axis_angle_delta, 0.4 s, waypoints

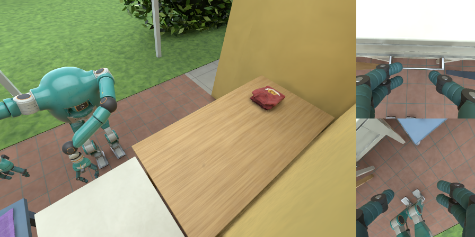R 452 -387 911, 0 0 -100, -56 -83 -1, 65, tips 0 -42 146, 12 40 147, -12 40 147. L 591 -119 764, 41 -1 -91, -2 -100 0, 39, tips 0 29 146, 12 -28 147, -12 -27 147. Base. Camera 1185 64 1763, -51 39 -76, 59 81 2

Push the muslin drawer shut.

right position: -0.4 0.4 0.0; rotation: 0.00 -0.09 1.00 0.5; gripper: 12.6; thumb: 0.0 -3.2 0.0; index: 0.0 3.3 0.0; middle: 0.0 3.1 0.0
left position: -3.7 1.3 1.2; rotation: 0.26 0.55 -0.79 3.3; gripper: 11.8; thumb: 0.0 4.1 0.0; index: 0.0 -4.2 0.0; middle: 0.0 -4.2 0.0
base: 0.0 0.0 0.0
